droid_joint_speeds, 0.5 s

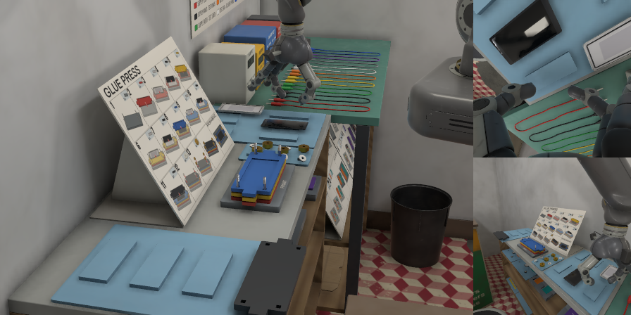R joints 33 54 7 82 -24 52 -20, 615 -310 55, -2 -2 -100, 96 -27 -1, 53, tips 0 -39 162, 30 125 157, 0 37 164, -30 125 157. Torso joints 853. Base. Camera -162 1225 616, 49 -78 -39, -85 -52 -1

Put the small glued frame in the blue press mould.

[0.15, 0.05, 0.26, -0.05, -0.30, 0.06, -1.12, 0.65, 0.000, 0.000, 0.000, 0.000, 0.000, 0.000, 0.000, 0.000, 0.000, 0.000, 0.000, 0.000, 0.000, 0.000, 0.000, 0.000]
